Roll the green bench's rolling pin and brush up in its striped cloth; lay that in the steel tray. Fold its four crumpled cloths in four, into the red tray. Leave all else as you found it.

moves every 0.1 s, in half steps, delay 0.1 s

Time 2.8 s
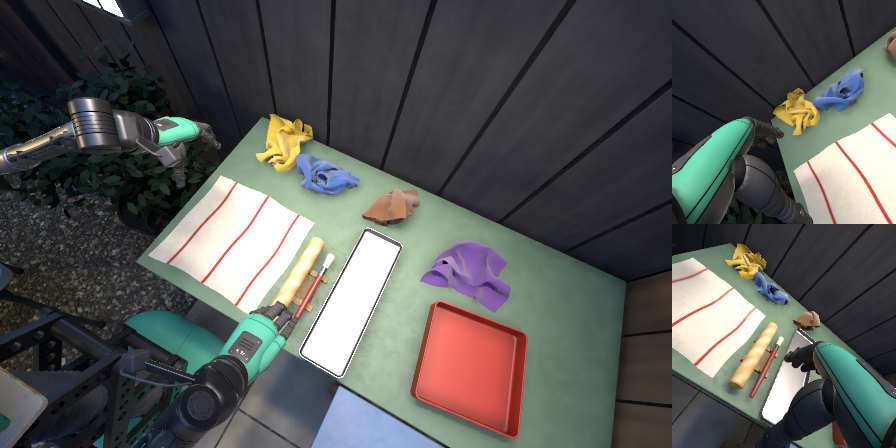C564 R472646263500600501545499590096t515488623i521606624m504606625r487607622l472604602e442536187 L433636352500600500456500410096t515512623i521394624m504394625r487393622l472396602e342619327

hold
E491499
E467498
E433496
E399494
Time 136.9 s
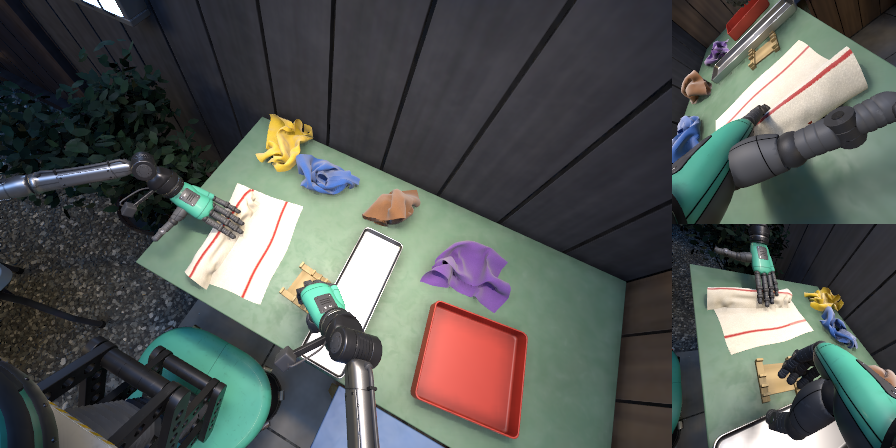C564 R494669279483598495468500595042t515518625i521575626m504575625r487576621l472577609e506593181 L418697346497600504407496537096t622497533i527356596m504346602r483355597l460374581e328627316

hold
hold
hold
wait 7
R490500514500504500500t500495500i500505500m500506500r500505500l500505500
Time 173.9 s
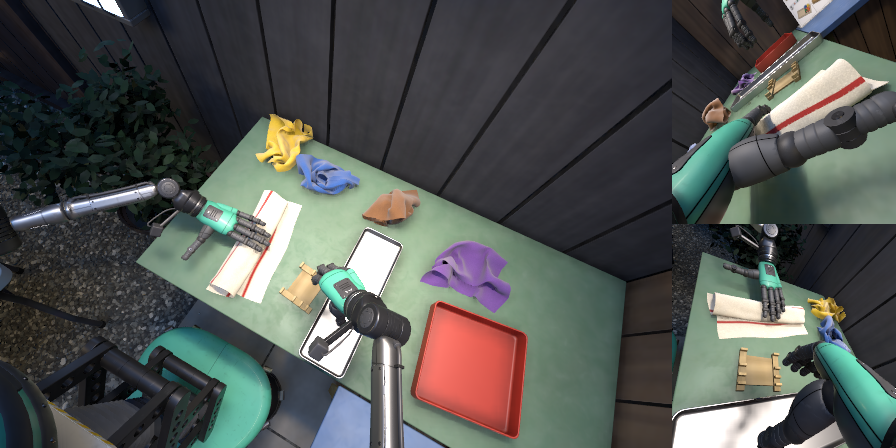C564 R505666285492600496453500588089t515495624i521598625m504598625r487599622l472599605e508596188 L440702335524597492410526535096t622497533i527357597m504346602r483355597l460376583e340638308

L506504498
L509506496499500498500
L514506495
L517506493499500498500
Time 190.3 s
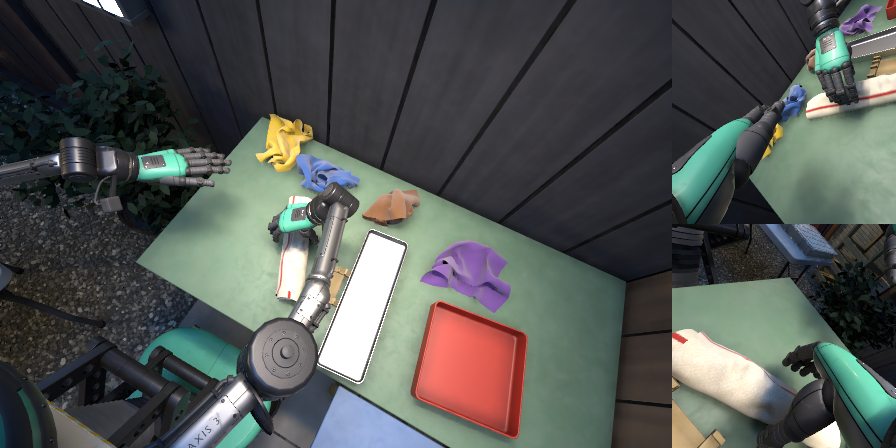C564 R483684328501600500401501510090t515494625i521599625m504600625r488599622l473599605e485614254 L422659349516598507414518453030t556396574i527357597m504346602r483355597l460377585e311623313

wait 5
R499502498
R499508498501500502500
R502514499501500504500
R502518499500500507500
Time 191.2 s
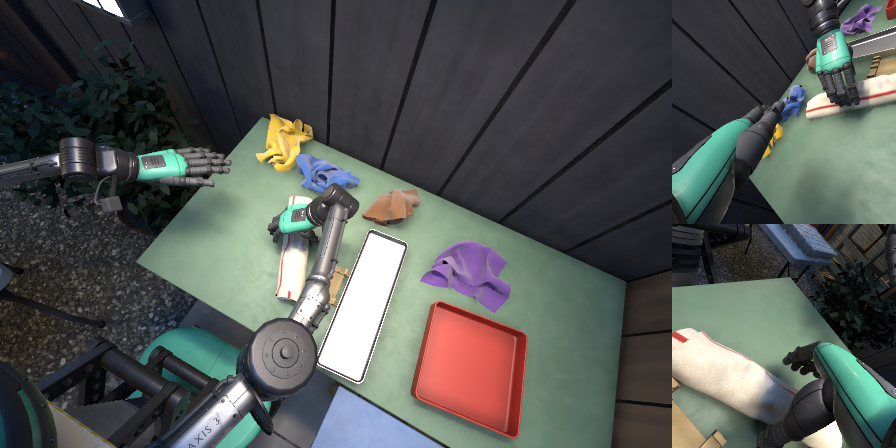C564 R483685328500600500401500510092t515494625i521600626m504600625r488601622l473599605e485614254 L422659349516598508414518453030t556396574i527357597m504346602r483355597l460377585e311623313

R500522500500500507500
R500526500500500507500
R501522502502500506500
R499514498e439488549
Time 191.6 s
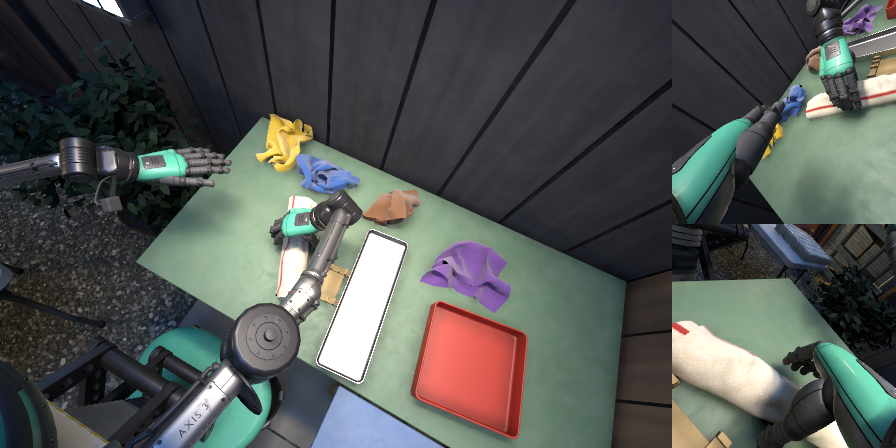C564 R483690328495600500401495510092t515494625i521600626m504600625r488601622l473599605e479615259 L422659349516598508414518453030t556396574i527357597m504346602r483355597l460377585e311623313

R498506497501500502500e455488533
Re478494515
hold
hold
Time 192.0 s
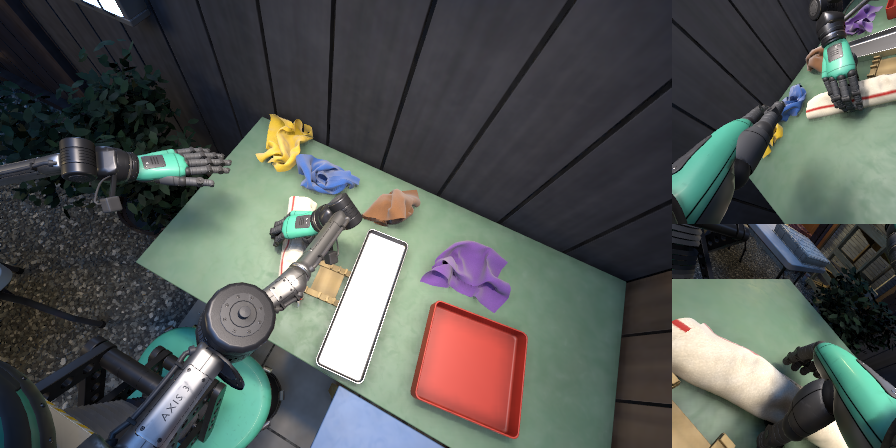C564 R483692328493600501401493510092t515494625i521600626m504600625r488601622l473599605e470614265 L422659349516598507414518453030t556396574i527357597m504346602r483355597l460377585e311623313

Rt500502500i500497500m500497500r500498500l499497501
Rt500508500i500492500m500492500r500492500l500493503
Rt500511500i500489500m500488500r500488500l500488503
Rt500510500i500489500m500488500r500489500l500487502
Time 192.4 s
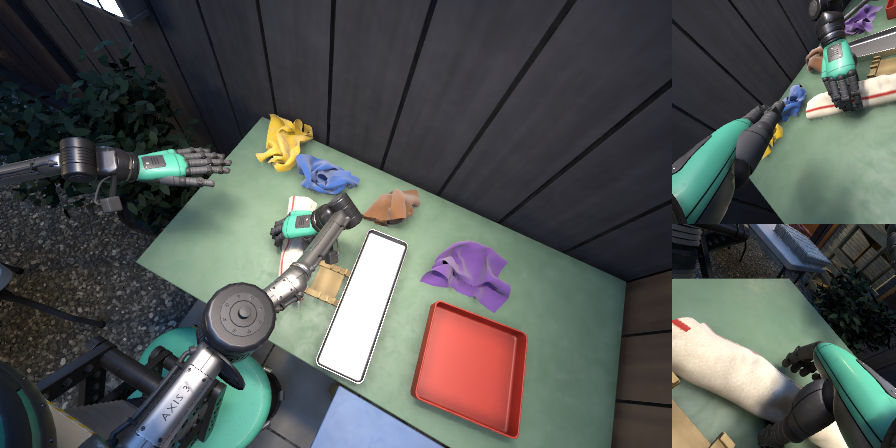C564 R483692328493600501401493510085t515497625i521596626m504597625r488598622l473594608e470614265 L422659349516598507414518453030t556396574i527357597m504346602r483355597l460377585e311623313

Rt500510500i500489500m500488500r500488500l499490500
Rt500510500i500489500m500488500r500488500l499494499
Rt500510500i500489500m500488500r500488500l500493499
Rt500509500i500488500m500488500r500488500l500489500
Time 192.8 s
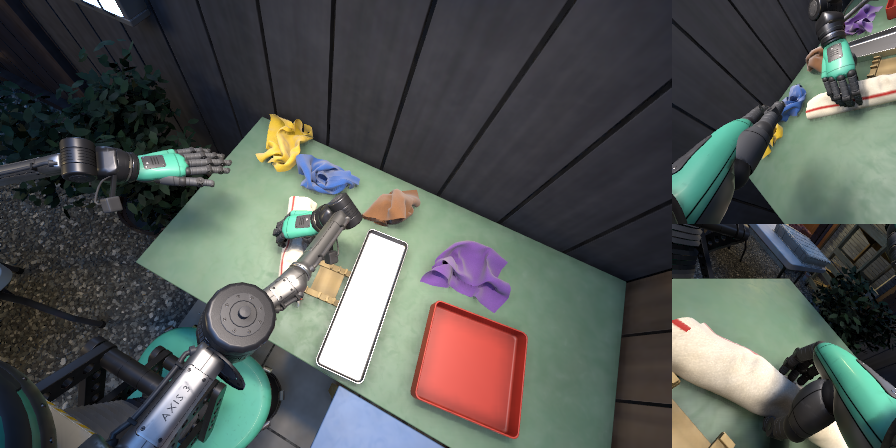C564 R483692328493600501401493510052t515512625i521580626m504579625r488580622l472579609e470614265 L422659349516598507414518453030t556396574i527357597m504346602r483355597l460377585e311623313

Rt500509500i500488500m500489500r500489500l500494500
Rt500510500i500494500m500494500r500495500l500495500
Rt500504499i500497499m500497499r500495500l500497500
Rt500511498i500493499m501495499r500494500l500494500
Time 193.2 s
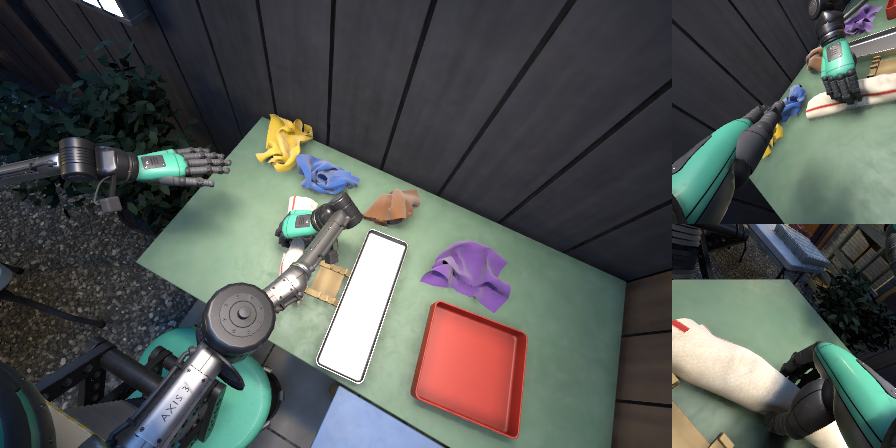C564 R483691328493600501401493510039t515516625i521569626m504571626r488569622l472569609e470613265 L422659349516598508414518453030t556396574i527357597m504346602r483355597l460377585e311623313

Rt500513498i499491499m501495499r500493500l500495500
Rt500514498i499492498r500497499
Rt500516498i499492498m500496499r500496499
Rt500518497i500491498l500499500
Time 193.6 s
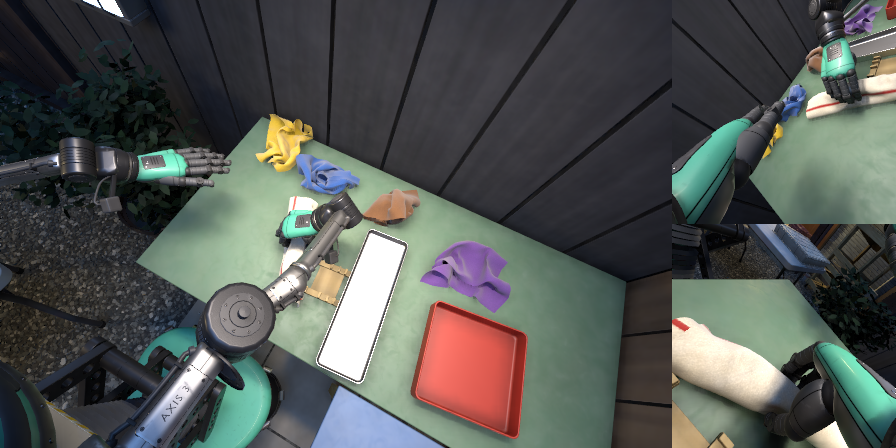C564 R483691328493600501401493510038t515514625i521568626m504568625r487567622l472564609e470613265 L422659349516598508414518453030t556396574i527357597m504346602r483355597l460377585e311623313

Rt501519497i500491498m500496499
Rt501520497i500490498
Rt501522496i500489497m500495499r500496499
Rt501523496i500488497
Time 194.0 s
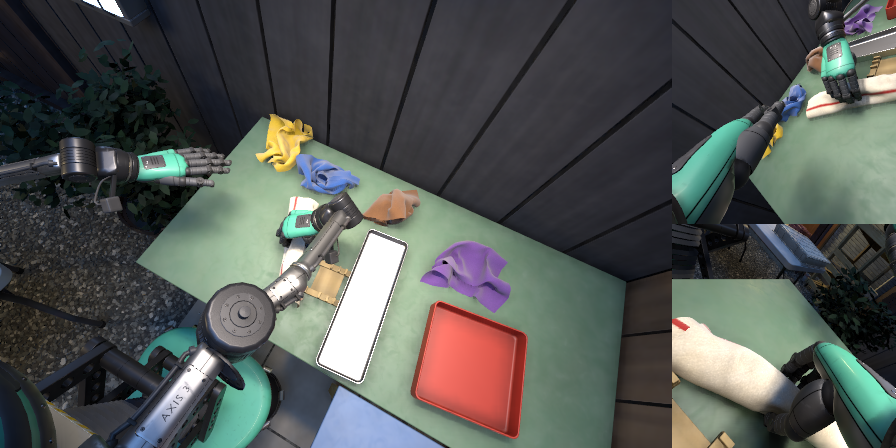C564 R483691328493600501401493510038t516514625i521567626m504568625r487566622l472563609e470613265 L422659349516598508414518453030t556396574i527357597m504346602r483355597l460377585e311623313

Rt501525495m500494498
Rt501526495i499487497r501496499l500499500
Rt501527494i499486496m500494498
Rt501529494m500493498r501495498
